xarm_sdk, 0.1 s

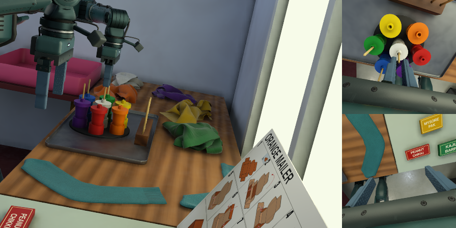R 378 -381 1033, 0 0 -100, 0 -100 0, 110. L 407 205 942, 0 -1 -100, 1 -100 1, 14. Base. Camera 610 -1282 1292, 2 96 -27, 98 3 18
right.set_servo_cartesian([378.0, -380.6, 1032.7, 180.0, 0.0, 0.0])
right.set_gripper_position(850)
left.set_servo_cartesian([407.3, 204.8, 942.3, 179.6, 0.2, 0.7])
left.set_gripper_position(105)
base.move(0.0, 0.0, 0.0)

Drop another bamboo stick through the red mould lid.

right.set_servo_cartesian([377.9, -380.7, 1032.7, 180.0, 0.0, 0.0])
left.set_servo_cartesian([421.4, 201.0, 973.6, 179.6, 0.3, 0.8])
base.move(0.2, 0.0, 0.0)
